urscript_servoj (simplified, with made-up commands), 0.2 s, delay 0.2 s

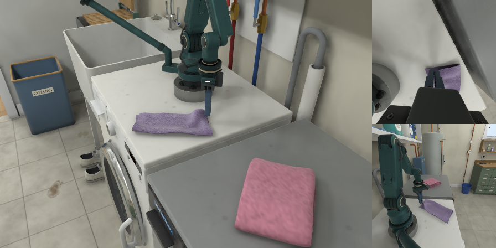R joints -41 11 136 0 33 -57, 172 97 43, 1 1 -100, 99 14 1, 3. Camera 990 275 595, -77 -24 -59, -29 96 0
servoj([-0.7182, 0.1874, 2.3695, 0.0019, 0.5770, -0.9911])
rq_move(245)

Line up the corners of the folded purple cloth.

servoj([-0.7153, 0.1912, 2.4528, 0.0025, 0.4982, -1.0000])
rq_move(238)
